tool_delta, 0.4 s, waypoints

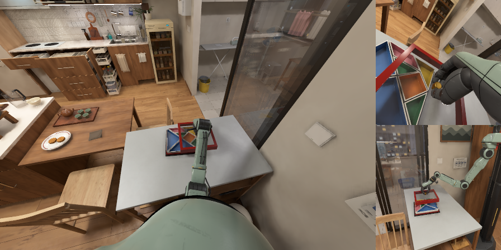R 64 725 620, 0 100 8, -3 -8 100, 13, tips 19 38 148, 31 70 150, 7 69 149, -13 51 68. Base. Camera 848, 0 72 69, 100 0 0

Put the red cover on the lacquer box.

R601506502500500503487t503528490i497485494m500487493r500500500 B500500500
